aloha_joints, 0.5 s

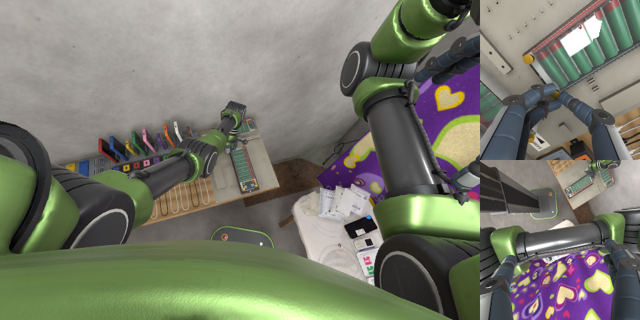R joints -3 76 130 -2 114 2, 271 -206 1622, 0 0 -100, 100 0 0, 126, tips 0 -75 146, 12 74 147, -12 74 147. L joints -11 33 37 -1 -110 -3, 545 133 902, -2 0 -100, -97 23 1, 0, tips 0 6 144, 12 -14 148, -12 -5 144. Torso joints 832. Base. Head 10 66. Camera 95 10 1814, 40 7 -91, 17 -99 0
[-0.192, 0.574, 0.645, -0.026, -1.928, -0.044, 0.00, 0.000, 0.006, 0.144, 0.012, -0.014, 0.148, -0.012, -0.005, 0.144, -0.056, 1.334, 2.265, -0.039, 1.989, 0.028, 1.00, 0.000, -0.075, 0.146, 0.012, 0.074, 0.147, -0.012, 0.074, 0.147, 0.832, 0.000, 0.000, 0.000, 0.170, 1.149]

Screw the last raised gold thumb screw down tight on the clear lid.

[-0.316, 0.401, 0.932, -0.621, -1.696, -1.044, 0.00, 0.000, 0.000, 0.141, 0.012, -0.003, 0.145, -0.012, -0.003, 0.144, -0.056, 1.335, 2.266, -0.039, 1.987, 0.027, 1.00, 0.000, -0.075, 0.146, 0.012, 0.074, 0.147, -0.012, 0.074, 0.147, 0.832, 0.000, 0.000, 0.000, 0.168, 1.147]
